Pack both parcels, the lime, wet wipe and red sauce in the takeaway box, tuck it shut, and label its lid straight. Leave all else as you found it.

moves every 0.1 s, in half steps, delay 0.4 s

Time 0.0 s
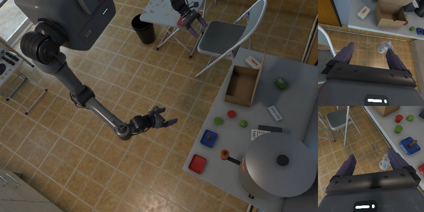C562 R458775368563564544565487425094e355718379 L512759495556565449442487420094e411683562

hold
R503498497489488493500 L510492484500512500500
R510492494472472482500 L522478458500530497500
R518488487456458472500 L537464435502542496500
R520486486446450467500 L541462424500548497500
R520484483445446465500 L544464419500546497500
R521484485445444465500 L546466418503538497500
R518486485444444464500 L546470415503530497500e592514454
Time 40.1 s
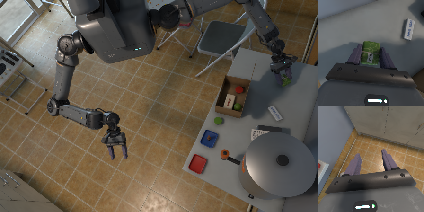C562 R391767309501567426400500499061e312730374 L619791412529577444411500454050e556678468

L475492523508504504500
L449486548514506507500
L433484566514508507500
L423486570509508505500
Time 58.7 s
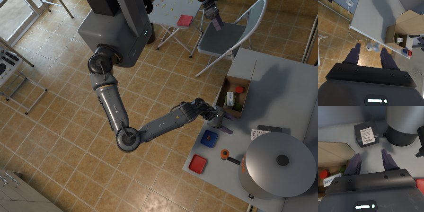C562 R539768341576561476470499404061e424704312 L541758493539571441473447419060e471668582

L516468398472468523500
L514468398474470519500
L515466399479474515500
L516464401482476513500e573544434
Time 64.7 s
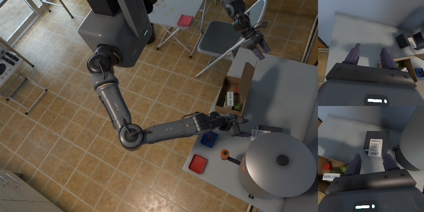C562 R554764337577564502503499400061e430699313 L592760436554559441436484425060e521693541

hold
R500500500 L499500498
R499500511 L492500499
R495500525 L484500500
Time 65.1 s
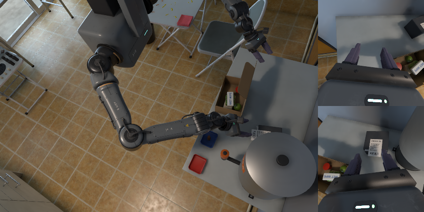C562 R554764337577564502503499400061e430699313 L593765436553565445428500431060e523693537

R490502532 L477500504
R486502533 L473500505
R479500528 L468500506500498500500
R474500525 L464500504
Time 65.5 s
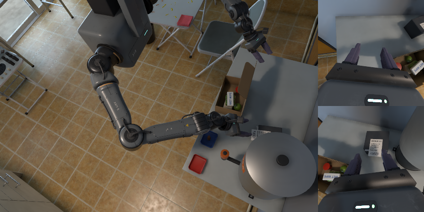C562 R553764338577564502503499400061e430699313 L593765435553564445428500431060e523693537

R472500532 L458500496
R474500537 L455502490
R477502538 L454504486
R481502539501496502500 L457504483502502499500
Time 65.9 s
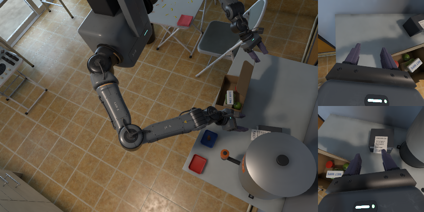C562 R550764344577564502503499400060e429700313 L587764437554564445428500430059e522693541

R491500536500484500500 L468502477502516499500
R503496529502468499500 L481498474500532500500
R511496519502456499500 L494496477499546498500
R516496516500446497500 L501494476497554500500e506488492
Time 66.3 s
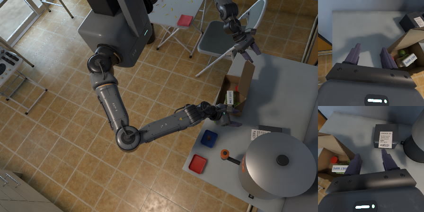C562 R544764351577564502503500400060e426701312 L578764436553564445428499430059e520693543

R517496517500442497500 L502494477497558500500e515486477
R517496517503442497500 L501496476496558498500e520492465
R515494518503442497500 L498496473494558499500
R515496521503442497500 L494496474496558501500
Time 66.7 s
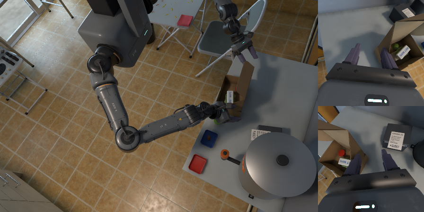C562 R544764358575564519525500403060e426700312 L573764431540564435415501448059e520693543

R515496524503442497500 L493496472497558503500
R513496528504442499500 L493496472497558503500
R510496528504442499500 L487496472496558501500
R507496530504442499500 L483496473496556501500
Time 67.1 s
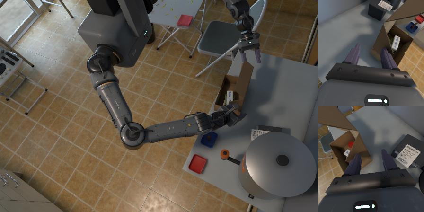C562 R547763362560562551565500424060e434697315 L573764426508562422401500490059e524691536

R501496533503444497500 L478494477497556500500
R493496532501448494500 L473494483496552495500
R476504528493466482500 L462504495493534485500
R461516525488486471500 L454516510490516472500
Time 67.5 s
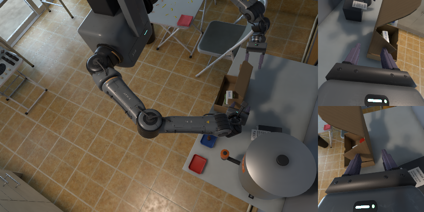C562 R550763367533560573591500460060e453692327 L572763420473560424406500534060e530689517

R451524520485496463500 L452526517485504463500
R456528519482498460500 L456528516481500459500
R462532516486498465500 L462532516486502465500
R463538515491496474500 L466536515489504475500
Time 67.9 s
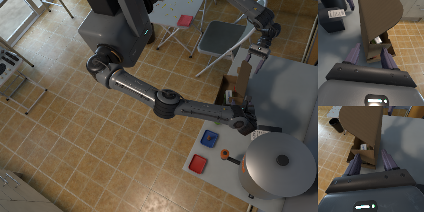C562 R549762374509559580600492495061e466689341 L566762416451559436424507565060e532685500

R468538508495494488500 L473536515494506490500
R476532502500492500500 L482532515498506501500
R486520499 L498510517500504503500
R496508498503498503500 L510486518503502503534
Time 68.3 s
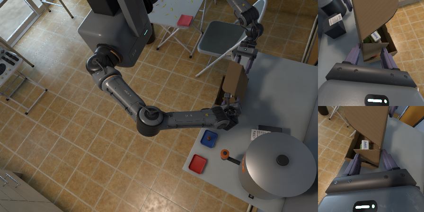C562 R540768377524564573593464500061e450688324 L556768420467564431433535565060e530683519

R498504501 L518460509508494516500
L522436492515482534500
L527428473520472546500
L532434455525466552500
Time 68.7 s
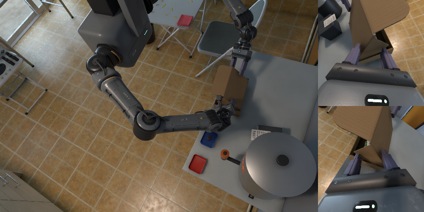C562 R534774378524564573591459505061e448691322 L552774423467563430437540566060e530686522

L529464434531462552500
L521496420531458550500
L510526419527456551500
L501550426522458552500
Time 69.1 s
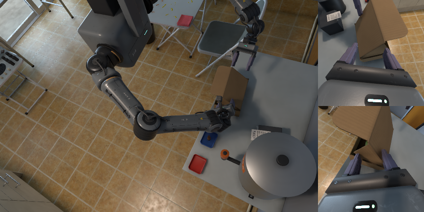C562 R534775378524563574592460505061e448691322 L557762422461562432422517560082e530682519

L493564433521460550500
R499500498 L491568440520460546500
R496492485 L490566454521462540500
R492484468500500500460 L490558466518468531500
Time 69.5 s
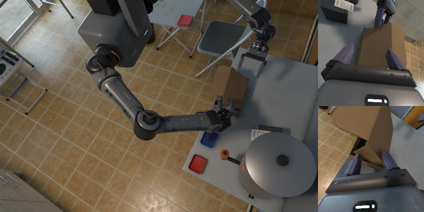C562 R534775378523563574592460505061e448691322 L563759406457560433410472532094e532687500

R483476452500500500460 L488536471513482518500
R475470442498502501460 L488514471
R458466462505510512500 L489500468
R438466497512522524500 L485500463
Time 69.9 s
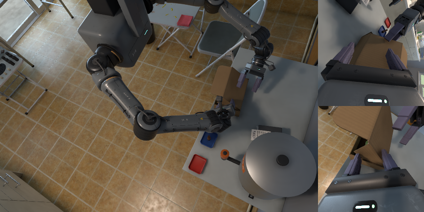C562 R534774377523563574592460505061e448691322 L561773393457556429422438499094e528701484

R433464529519536536460 L485500466
R443460550523544543469 L487502472
R459460566523546549500 L493502485
R470464580524544553500
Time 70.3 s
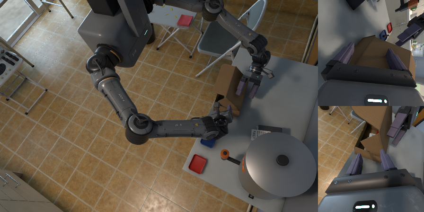C562 R528768367524563574593464501045e440686316 L558778386458556429428432489094e525704477

R484470587527540548500
R495478582527536542500
R504484570528530531500
R508486556525524518500
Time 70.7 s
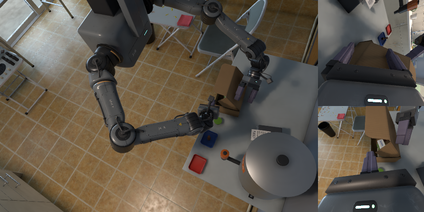C562 R515759377528560575595497468000e425687309 L556778380458556429428432489094e523705472

R504492533516514507500
R502498512
hold
hold
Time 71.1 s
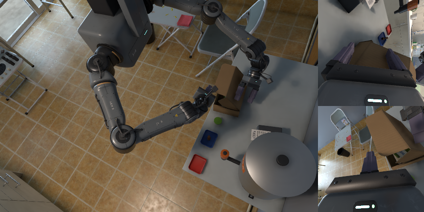C562 R514754394531553579578534447000e425693310 L556778380458556429427432489094e523705472

R494510502501500502500 L491502502501500502500
R488520505500502503500 L483504504502502506500
R490526506500504503500 L478504505502502506500
R497526503 L480504504502502506500
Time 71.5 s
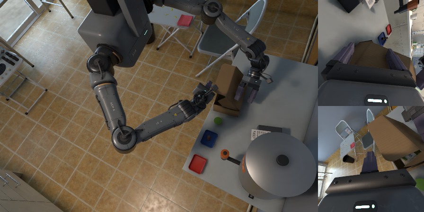C562 R514753399534549580573540445000e424696310 L556778380458556429427432489094e523705472

R506526498 L490502503
R513526494499500498500 L496502501501502502500
R513530494495500491500 L498502501
R512534495493502485500
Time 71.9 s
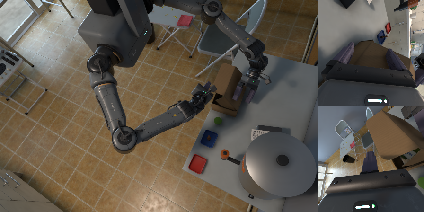C562 R513756400535549580572541444000e424697310 L553779380456556430429430489094e524705474

R512538495493502482500
R516540492493500482500
R522538489493500482500
R528532487493500482500
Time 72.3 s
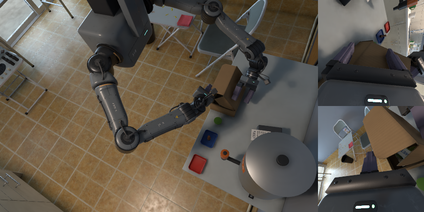C562 R514762399536549579573539443000e425700312 L552778381454555430431429489094e524705473

R533526486494500487500
R535520486494500487500
R531516487493500485500
R525510487493502485500
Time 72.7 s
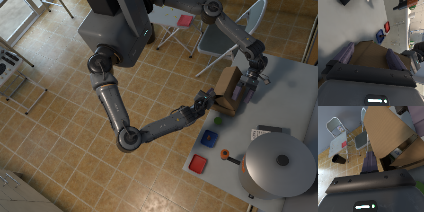C562 R518771398542548577577526441000e426705313 L552778381454555430431428489094e524705473

R518502490497502490500
hold
hold
hold
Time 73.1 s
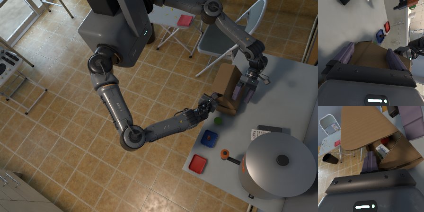C562 R524776395547547575579515441000e429708315 L552778381454555430431428489093e524705473

R494496502499496498500 L496504501500502500500
R481498505499494498500 L500502500500500500500
R466502513497500497500 L500500500
R457506517496508493500e468502487
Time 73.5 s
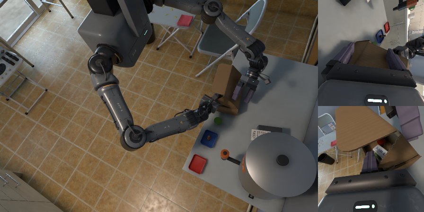C562 R525777394550546574579511440000e428709316 L552778381454555430431428488093e524705473

R460514518495514491500
R470524514497518490500 L500500500
R481540508498516491500
R494552502498514494500
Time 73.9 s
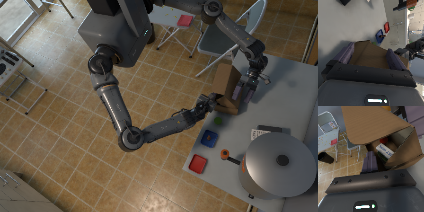C562 R520777396551546573579508440000e426708314 L552778381454554430432428488094e524705474

R510544497
R516530494
R519516492
R515506493
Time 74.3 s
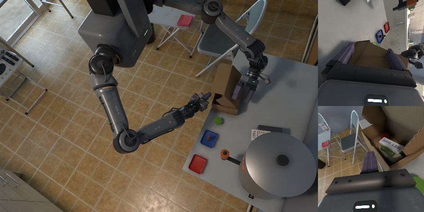C562 R514784399562544565572501431000e419713314 L552778381454555430432428488094e524705474

R512502495
R513500494
hold
hold
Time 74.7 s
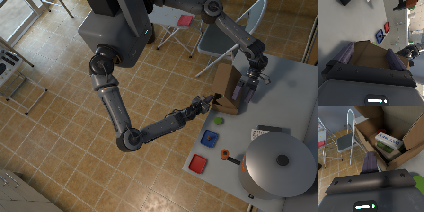C562 R518790397564544564571500429000e421717317 L552778381454555430432428488094e524705474

hold
R506500498
R509500495
R510500494 L506502501502498499500
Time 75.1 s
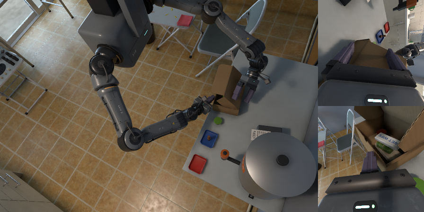C562 R519790397564544564571500429000e422717317 L552778381454555430432428488094e524705474

R512500495 L510502502500496497500
R512500495 L507504502498496491500
R512500495 L504506502497498487500
R510500497 L501506502496500485500
R510500497 L502504499494500487500
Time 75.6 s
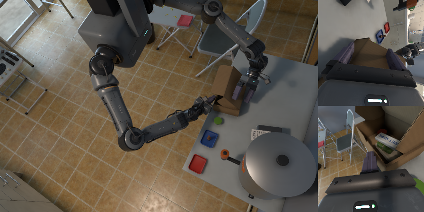C562 R521790396563544564571500429000e423717317 L553778381455555430432428488094e524705474

R507500496 L502502499494500490500
hold
L500500500501502502500
L502500499504502507500
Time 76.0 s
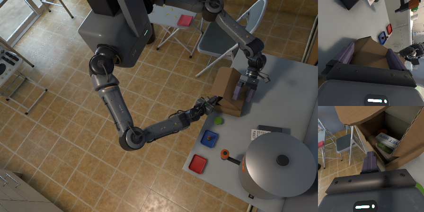C562 R523790395564544564571500429000e424717318 L554779381461557428426434488094e526706480

R496500501 L503500497506500510500
R487496506 L503498497505500512500
R469488513502496506500
R454478517505492512500 L500500500501500502500
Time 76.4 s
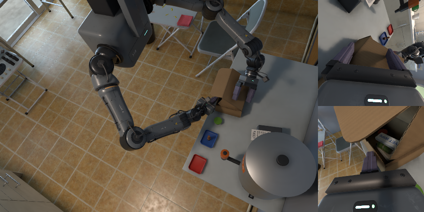C562 R524790395564544564571500429000e425717318 L554779381462557427424436490094e526706481

R450458518508490519500
R453438516512488527500
R466420513513486528500
R484414508513486528500e510442484
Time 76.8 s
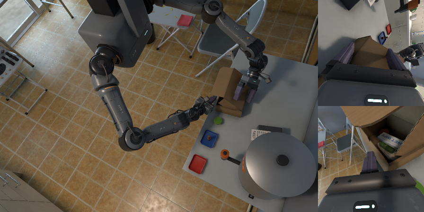C562 R520789396562544565571502430000e423716317 L554779381458556428429431488094e524706475

R501422504513488525500
R512436498511490519500
R513458497509494514500
R510474497505498509500
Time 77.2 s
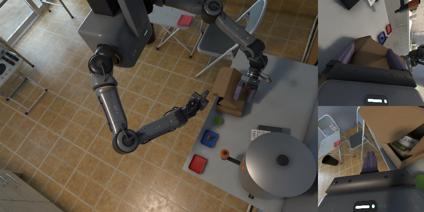C562 R511776400548549573575520437000e420708312 L554779381458556428429431487094e524706475

hold
hold
R501500502
hold
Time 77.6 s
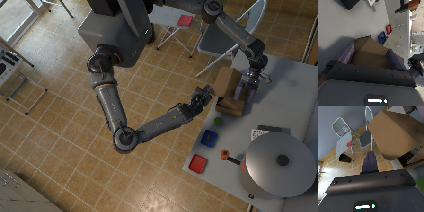C562 R512762400536549580575536444000e424700311 L555779381458556428429431487094e524706475

hold
hold
R507504496 L499502498500502500500
R516506494500504500500 L497502497500504500500
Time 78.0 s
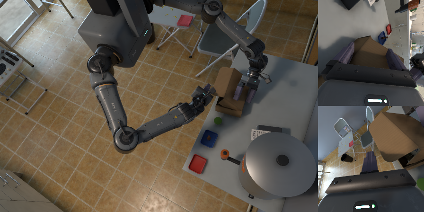C562 R512761400534549580574538445000e424699311 L554779381458556428429431487094e524706475

R519510495499504498500 L496500495501504502500
R519516495497504497500 L496500495501504502500
R515526496496504493500 L497500497500504500500
R510532497494502487500
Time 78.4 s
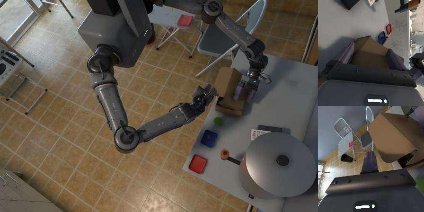C562 R514761399535549580574538445000e425699311 L554779381457556429429431488094e524706474

R512536495494500484500
R518536493494500484500
R524532491493500485500
R527528488493500485500
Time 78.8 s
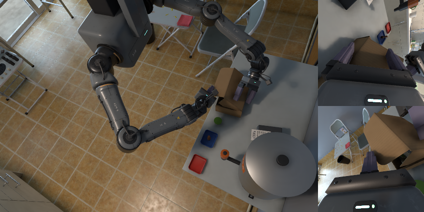C562 R517766398539549578574534442000e426701312 L554779380455556430429430490094e523706470

R531522487494500487500
R533518486495500488500
R528512487494502487500
R521510491493502485500
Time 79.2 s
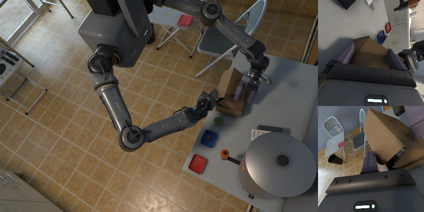C562 R522773396545548576578522441000e428705314 L554779380455556430429430490094e522705470

R509506495
R502502499 L498502501
R502500499499500498500
hold
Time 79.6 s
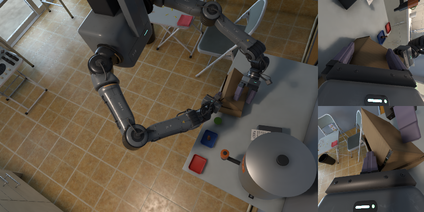C562 R528777394550546574579511440000e431708316 L554779380455556430429430490094e522706470

hold
hold
R498500501499502496500 L496504501496500493500
R498502501497502490500 L493506501494502487500
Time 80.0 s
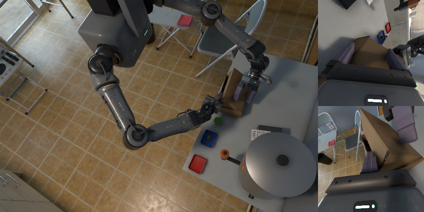C562 R529778393551546573580508440000e431709317 L554779380455556430429430490094e523706470

R497506503493502485500 L493506504493502480500
R494508502492502481500 L491506502491502476500
R493506504493502482500 L491508505489502475500
R488502505495500488500 L491508505488502473500
R487492506498500494500 L493506504488500473500
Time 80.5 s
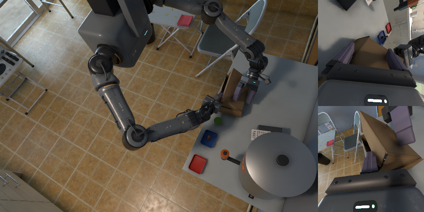C562 R529778393553545572579504439000e430709316 L553779380458556429426433492094e524706474

R482486507 L496506501489500475500
R479478509501500502500 L497506503489500475500
R475474505504504507500 L498506501489500475500
R476470484511520517500e465478480 L498504501491500476500
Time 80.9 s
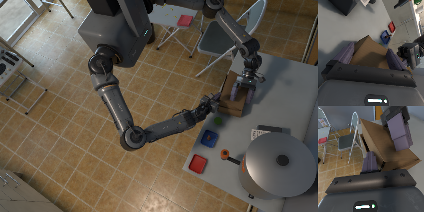C562 R527779394559542569578491439000e427711316 L552780381467557425415447497094e527707487

R477468457516538523500 L497504500489500475500
R485474445525550526500 L497506500488500473500
R494484445530556527500 L498508501488500476500
R505490444534558529500 L501506502488500476500
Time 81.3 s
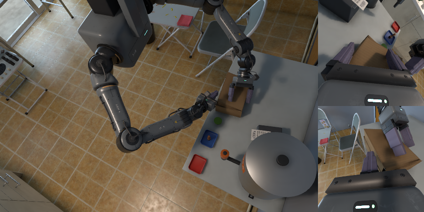C562 R523774396559542569578493437000e423709314 L551782381478556420407464501094e527710495

R514494439539558528526 L501506502489500475500
R525500430545558525500 L500506500492500481500
R534508425550556523500 L497504500495500488500
R544514422552556519500 L500504500498500494500
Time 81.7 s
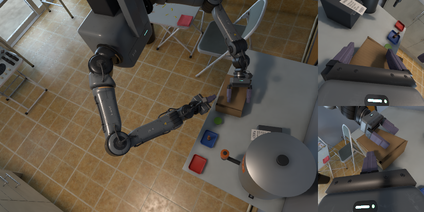C562 R519769385573544553550519415000e411706309 L551783381488552416402482503094e526712501

R554520424550556513500e516520510
R558526429546558511500
R557530434541560512500
R557534437540560511500
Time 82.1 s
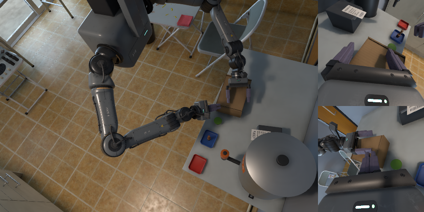C562 R525769369583545533504555416012e407708309 L551783381495548412400497504094e525714504

R554536440542560507500
R553536445542558504500
R551534452540554501500
R547528463533544499500
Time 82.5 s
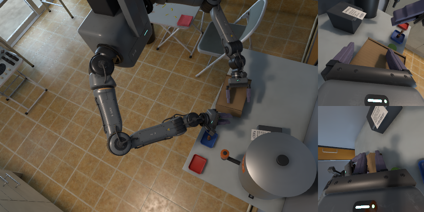C562 R537774353588546511466578448026e412714313 L551783381495547412400497504094e525714504

R541520474522530498500
R523510486510516499500
hold
R498502501500500500500
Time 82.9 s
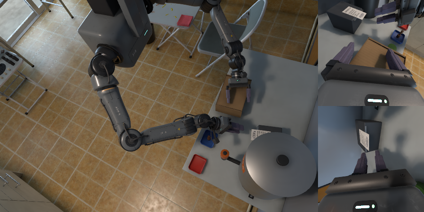C562 R549782340586549488450586495026e421723320 L551783381495547412400497504094e525715504

R498502501
R501500502 L500504503
R507500499 L501492502
R516502497 L501476502
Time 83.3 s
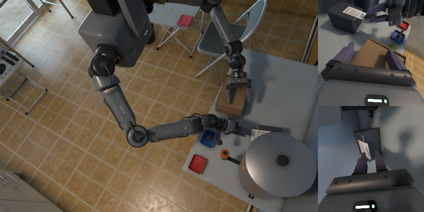C562 R555785337584550480451587511026e426727324 L551783381495547412400497504094e525715504

R522504495 L504462505502502499500
R527502495500502500500e523496509 L507462512503506497460
R525502495 L505468522506510498460
R525500495500500500474 L506478532507512496460
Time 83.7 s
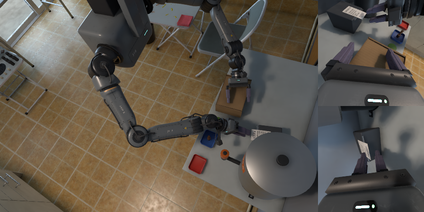C562 R555785337584550481451587511026e427727325 L551783381495548412400497504094e525714504

R520500493 L505486543510516497500
R516498497 L506492547512520495460
R509500498 L507494552513522494460
L505496553513522494460
